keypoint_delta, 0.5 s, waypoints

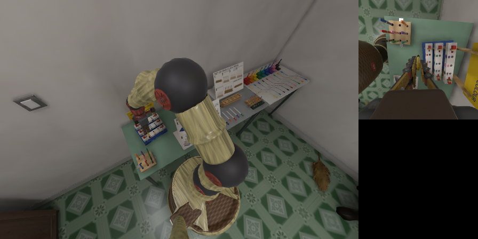R -226 719 409, -2 100 -2, -60 0 80, 9. Camera 969, 0 82 57, 100 0 0

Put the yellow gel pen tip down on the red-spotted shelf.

R535540601502501509507500501
